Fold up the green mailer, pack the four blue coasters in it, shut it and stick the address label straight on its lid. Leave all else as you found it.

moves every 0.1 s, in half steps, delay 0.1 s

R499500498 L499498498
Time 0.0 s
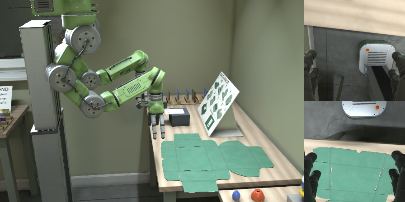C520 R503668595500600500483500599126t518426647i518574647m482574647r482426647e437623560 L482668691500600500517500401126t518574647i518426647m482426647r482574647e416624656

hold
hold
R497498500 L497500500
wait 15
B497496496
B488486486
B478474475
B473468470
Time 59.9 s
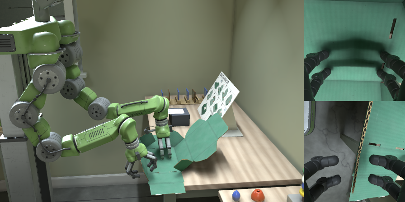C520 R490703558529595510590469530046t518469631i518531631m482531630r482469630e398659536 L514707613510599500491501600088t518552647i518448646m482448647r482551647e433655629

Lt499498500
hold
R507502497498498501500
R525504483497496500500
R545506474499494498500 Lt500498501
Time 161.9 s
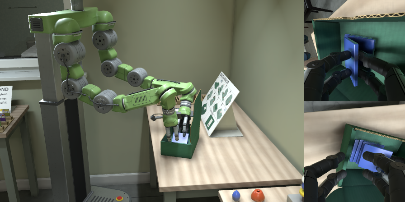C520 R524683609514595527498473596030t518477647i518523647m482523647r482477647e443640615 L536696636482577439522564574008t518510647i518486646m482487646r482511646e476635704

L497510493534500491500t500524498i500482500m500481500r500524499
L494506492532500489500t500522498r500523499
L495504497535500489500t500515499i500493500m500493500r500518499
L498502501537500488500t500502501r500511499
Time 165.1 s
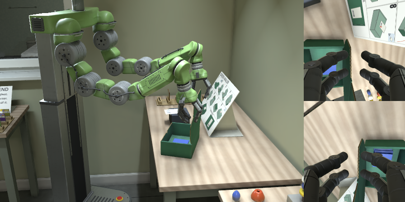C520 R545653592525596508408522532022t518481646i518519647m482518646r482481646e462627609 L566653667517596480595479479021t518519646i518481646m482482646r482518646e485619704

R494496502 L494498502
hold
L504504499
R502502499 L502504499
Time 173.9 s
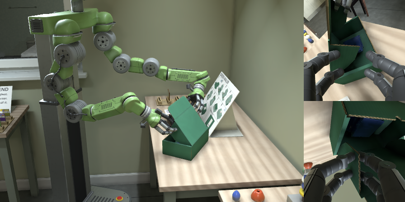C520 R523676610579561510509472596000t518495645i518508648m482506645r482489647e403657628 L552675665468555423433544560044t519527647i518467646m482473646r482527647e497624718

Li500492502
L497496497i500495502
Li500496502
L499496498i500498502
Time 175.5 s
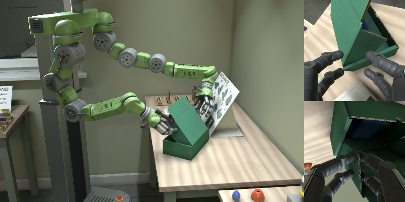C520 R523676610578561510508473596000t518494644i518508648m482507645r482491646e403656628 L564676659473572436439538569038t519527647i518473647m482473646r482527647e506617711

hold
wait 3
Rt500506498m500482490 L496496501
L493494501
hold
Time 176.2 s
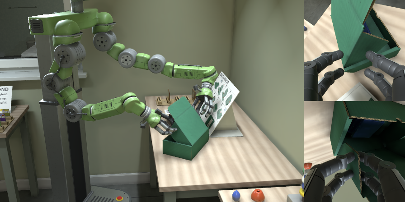C520 R523676610579561510508473596000t518494645i518508648m482507645r482491646e403656628 L563676659473572436439538569038t519527647i518473647m482473646r482527647e505618711

hold
hold
hold
Re500488500 L489502499500500497500t500502500i500498500m500498500r500502500e488504502
Ri500482490r500512496 L478506495499498496500
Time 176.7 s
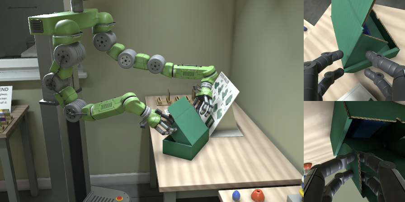C520 R523676610578561510508473596000t518494645i518508648m482507645r482491646e403656628 L563676659473572436439538569038t519527647i518473647m482473646r482527647e504619711

L472506487
L474504477t500496500i500503500m500503500r500497500
L482498471t500496499i500505499m500505499r500495499
L486500473t500488497i500516496m500516496r500484496
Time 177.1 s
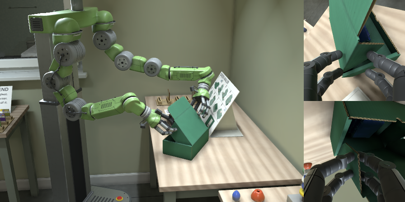C520 R523676611579561510508473596000t518494645i518508648m482507645r482491647e403655628 L559677656475573436439540568039t519527647i518473647m482473646r482528647e498624710

L490498478t500495498i500507498m500507498r500493498
L493498482t500495499i500506499m500506499r500494499
Lt500494499i500504500m500503500r500497500
L496500495t500493499i500505499m500505499r500495499
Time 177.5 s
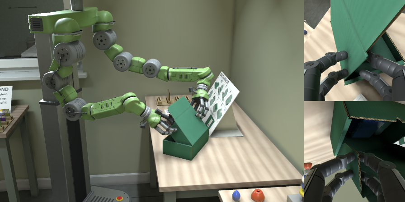C520 R523676610579561510509473596000t518494645i518508648m482507645r482491647e403655628 L557677652475572436439540568025t519522645i518481644m482482644r482518644e498624708

Lt500495499
Lt500497500i500502500m500502500r500499500
Lt500499501i500500501m500499501r500503502
L497500497t500495499i500505499m500505499r500498500
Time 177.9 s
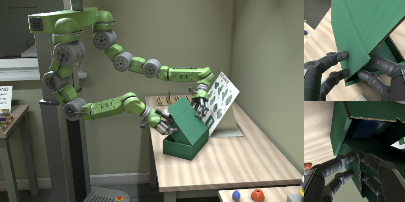C520 R523676610579561510509473596000t518494645i518508648m482507645r482491647e403655628 L557677651475572436439540568021t519520646i518483645m482483644r482515644e498624708

L499498493501500502500t500490497i500512496m500512496r500490497
Ri500483491 L500496490501500504500t500488496i500513495m500513495r500488495
L501494489502500506500t500487496i500514495m500514495r500488495
L501494492504500505500t500488496i500512496m500512496r500490496
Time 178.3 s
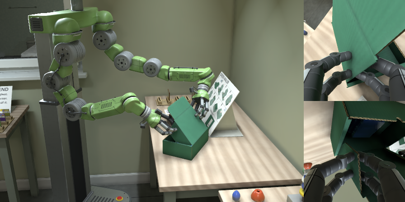C520 R523676610579561510509473596000t518494645i518508648m482507645r482491647e403655628 L558676650474572436438538569008t519514644i518489643m482490642r482508642e499622707

L501494494t500490497i500511497m500512496r500487495
L502496496t500490496i500511496m500513495r500485493
Lt500489495i500512495m500514494r500484492
L501496494i500513494m500515493r500483491
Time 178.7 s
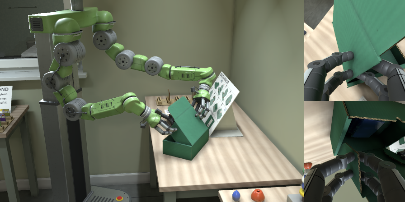C520 R523676610579561510509473596000t518494645i518508648m482507645r482491647e402655628 L559676649472573437438537569004t519511644i518492643m482492643r482508643e501620706

Lt500488494i500514493m500516492r500482490
L499496498500498500500t500487494i500515493m500517491r500481489
L493496503500494500500t500486493i500516492m500518490r500479488
L485496510500490500500t500485493i500517492m500519490r500478488
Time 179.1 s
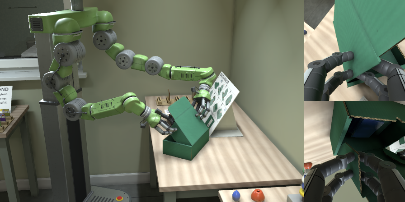C520 R523676610579561510509473596000t518494645i518508648m482507645r482491647e402655628 L559676649473572436437537569003t519511644i518492643m482492643r482508643e501619706

L475496517500486500500t500484492i500518491m500521489r500478487
L471496521500482500500i500519490m500522488r500477486
L466496522501480502500t499483491i500521489m500523487r500476485
L468496521501482502500
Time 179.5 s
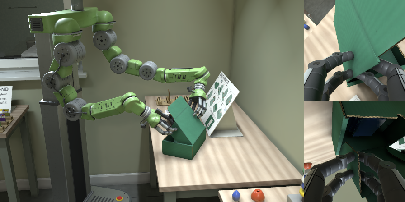C520 R523676611579561511508473596000t518494645i518508648m482507645r482492647e403655628 L555676652481572434430537561003t519511644i518492643m482492643r482507643e493628710

L471496518501484502500
L479496515501488502500
L486498509501494502500
Ri500484492r500510496 L495498504
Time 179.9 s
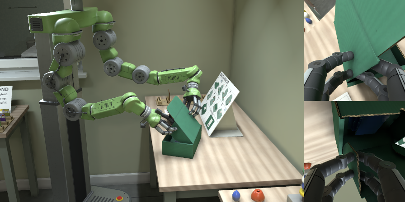C520 R523676611578561511508473596000t518494645i518507648m482508646r482493647e403655628 L550675655488572432424537553003t518511644i518492643m482491643r482507643e482634713

Lt500483491m500524486r500475484
hold
R499502498498500501500t500503499i500490496m500489495r500506498
R497496497494496502500t500501500i500498500m500498500r500501500
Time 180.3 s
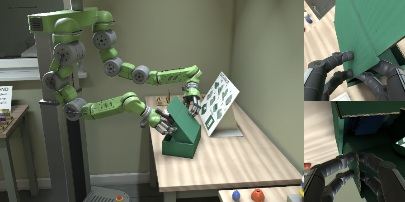C520 R523676611578561511508473596000t518494645i518507648m482508646r482493647e403655628 L549675656488572432424537553003t518511644i518492643m482492643r482507643e482635713

R493488498491492502500t500499500i500501500m500501500r500499500
R480476504493494501500t500498500i500501500m500501500r500499500
R466466512496498501500t500498500i500502499m500501499r500498499
R460460514497498500500t500498499i500502499m500502499r500497499
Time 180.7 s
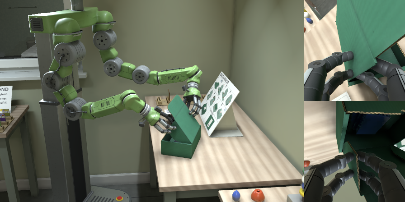C520 R521673611577563511505478597002t518491645i518509648m482510646r482491647e403654628 L550675655487572432423537553002t518510644i518492643m482492643r482507643e482634713

R462466500t500492500i500510499m500508500r500492500
R470480463t500485501i500514499m500513500r500487500 Lt500485492r500474483
R477486431509508505500t500481501i500518499m500518500r500483500
R487474423529528517500t500486501i500514500m500514501r500485500
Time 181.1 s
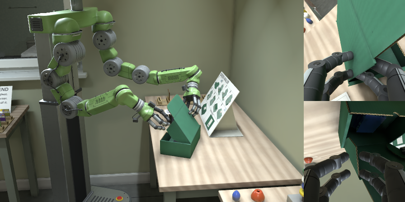C520 R514668608577563511504478598023t518480646i518519647m482519646r482482647e398653630 L549675656487572431423537553002t519510644i518492643m482492643r482507643e482634713

R496454434547546526500i500509500
R506440454555554533500
R517434473558554533500m500501500 Li500520490m500522487r500474482
R529428495558554533500
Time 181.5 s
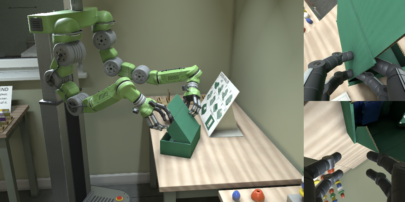C520 R514657595566575512543450575044t518470646i518530647m482530647r482470647e413644622 L550675656487572432423537553002t519510644i518492643m482492643r482507643e482634713

R538424508558556533500e584430460 Le500502497
R541422516556556534500e587436461 Le500504497
R540432527554552531500e582448467 Le502504499
R541452554548546528500e564460487 Le502504499
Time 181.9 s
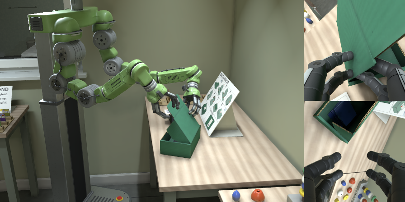C520 R521644597555582519574443535045t518470646i518530647m482530647r482470647e425633616 L550675656487572432423537553002t519510644i518492643m482492643r482507643e482635713

R541474583542538523500e549478507
R541490608535534518500e538488521
R541500621532532518500
R541504624531530516500
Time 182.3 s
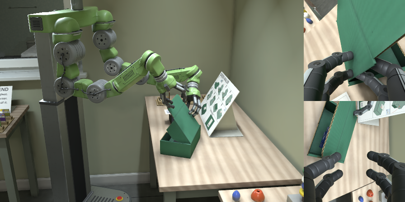C520 R531639619547583529588452494045t518470646i518530647m482530647r482470647e438627618 L550675656487572432423537553002t519510644i518492643m482492643r482507643e482635713

R538508616528526516500 Lr500473481
R528520601522520511500
R510532579513512503500 L497502500503500497500
R482538548504506492500 L497502500501500494500
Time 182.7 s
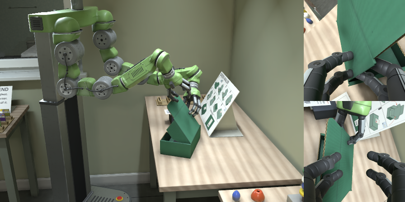C520 R537643640545582535589462475045t518470646i518530647m482530647r482470647e440627625 L550675656487572432424537553002t519510644i518492643m482492643r482507643e482636713

R460536524499502483500 L496504498499502493500
R452540513496500480500 L496502498501502492500e494500499
R452544511494500479500e425560509 L495502497501502492500i500518491m500523486e499496496
R461550509492500478500 L494500499499500493500
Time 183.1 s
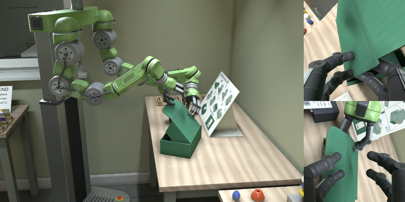C520 R531649644554578533584452475045t518470646i518530647m482530647r482474646e430634627 L549676656490572431426541554003t518512644i518493643m482492643r482507643e480637713

R468556505494500477500r500494501 L494500499498500491500
R477558503494498477500r500493501 L496498501498500491500
R484560500494498477500r500492501 L494500502498500491500
R494562499492500478500r500491502 L494500502498498491500i500517492r500473480
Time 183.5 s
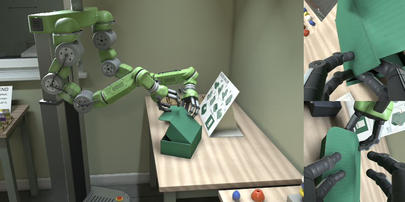C520 R525660645566569530575437478045t518470646i518530647m482530647r482476645e412646628 L548677656494571429430547553003t518512644i518493643m482492643r482507643e476639714

R503560495493500482500r500489503 L491500502500498490500
R512554493497500487500r500487503 L491500502500500490500
R517548492498500491500r500486503 L491502502498500488500
R517540492r500490502 L490508503497500487500
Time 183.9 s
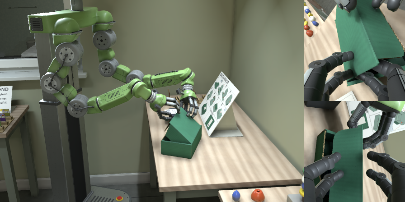C520 R527669645572563528569430480045t518470646i518530647m482530647r482469646e407650628 L548678656499569428433553552003t518511644i518492643m482492643r482507643e473642715

R513532494500500500500 L487510503497500484500
R506528495501500504500r500499501 L485514504496500480500
R503524497503500507500r500503500 L485516504497500477500
R500524497503500510500r500506500 L487516503497500477500t500486493i500519491m500523487r500472479
